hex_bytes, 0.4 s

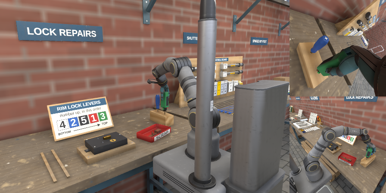R 133 286 1325, 4 100 -3, 52 0 86, 36, tips 22 12 105, 19 62 105, 4 60 105. Base. Camera 1352, -1 20 98, 100 3 0

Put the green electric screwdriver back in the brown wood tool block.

8037FF805802800847BE2800800800800800800800800800800800800
